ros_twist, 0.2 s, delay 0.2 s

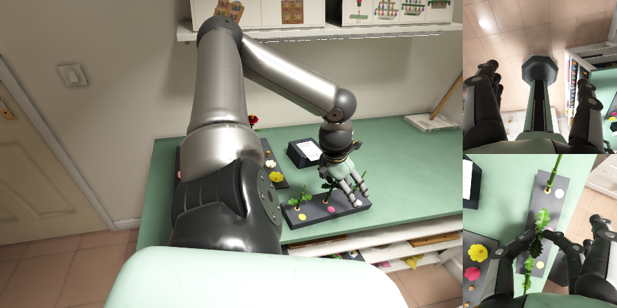R -240 -558 136, -34 -18 -92, -61 79 7, 11, tips 0 -16 145, 23 84 142, 0 12 146, -23 84 142. L 484 33 334, 0 0 -100, 0 -100 0, 126, tips 0 76 145, 23 -74 147, 0 -74 147, -23 -74 147. Base. Head -86 41. Camera 58 -87 644, 5 -75 -65, -100 -7 0

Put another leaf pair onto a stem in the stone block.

right_twist: {linear: {x: 0.001, y: 0.000, z: -0.025}, angular: {x: 0.00, y: 0.00, z: 0.00}}
right_gripper: {position: 0.000}
right_thumb: {thumb_x: 0.000, thumb_y: 0.000, thumb_z: 0.000}
right_index: {index_x: 0.000, index_y: 0.000, index_z: 0.000}
right_middle: {middle_x: 0.000, middle_y: 0.000, middle_z: 0.000}
right_ring: {ring_x: 0.000, ring_y: 0.000, ring_z: 0.000}
left_twist: {linear: {x: 0.000, y: 0.000, z: 0.000}, angular: {x: 0.00, y: 0.00, z: 0.00}}
left_gripper: {position: 0.126}
left_thumb: {thumb_x: 0.000, thumb_y: 0.000, thumb_z: 0.000}
left_index: {index_x: 0.000, index_y: 0.000, index_z: 0.000}
left_middle: {middle_x: 0.000, middle_y: 0.000, middle_z: 0.000}
left_ring: {ring_x: 0.000, ring_y: 0.000, ring_z: 0.000}
cmd_vel: {linear: {x: 0.000, y: 0.000}, angular: {z: 0.00}}
head: {pan: 0.00, tilt: 0.00}
